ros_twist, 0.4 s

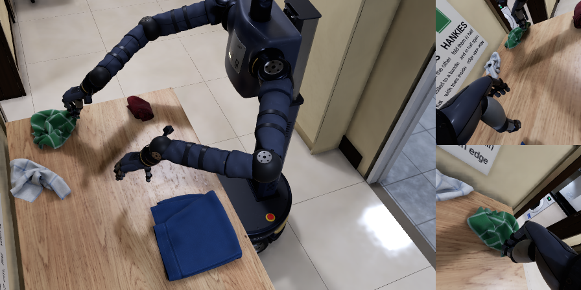R 719 -115 873, 7 -3 -100, 93 -36 8, 0, tips 15 42 125, 21 51 126, 2 50 126, -13 47 122, -28 49 109. L 551 269 909, 0 0 -100, -82 58 0, 70, tips 15 -4 124, 21 -89 125, 4 -89 125, -12 -89 122, -27 -92 108. Base. Camera 628 1166 2046, -25 -62 -74, -95 31 6

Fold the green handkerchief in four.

right_twist: {linear: {x: -0.005, y: 0.002, z: 0.020}, angular: {x: -0.02, y: -0.01, z: 0.03}}
right_gripper: {position: 0.000}
right_thumb: {thumb_x: 0.000, thumb_y: 0.000, thumb_z: 0.000}
right_index: {index_x: 0.000, index_y: 0.000, index_z: 0.000}
right_middle: {middle_x: 0.000, middle_y: 0.000, middle_z: 0.000}
right_ring: {ring_x: 0.000, ring_y: 0.000, ring_z: 0.000}
right_little: {little_x: 0.000, little_y: 0.000, little_z: 0.000}
left_twist: {linear: {x: 0.000, y: 0.000, z: 0.000}, angular: {x: 0.00, y: 0.00, z: 0.00}}
left_gripper: {position: 0.070}
left_thumb: {thumb_x: 0.000, thumb_y: 0.000, thumb_z: 0.000}
left_index: {index_x: 0.000, index_y: 0.000, index_z: 0.000}
left_middle: {middle_x: 0.000, middle_y: 0.000, middle_z: 0.000}
left_ring: {ring_x: 0.000, ring_y: 0.000, ring_z: 0.000}
left_little: {little_x: 0.000, little_y: 0.000, little_z: 0.000}
cmd_vel: {linear: {x: 0.000, y: 0.000}, angular: {z: 0.000}}
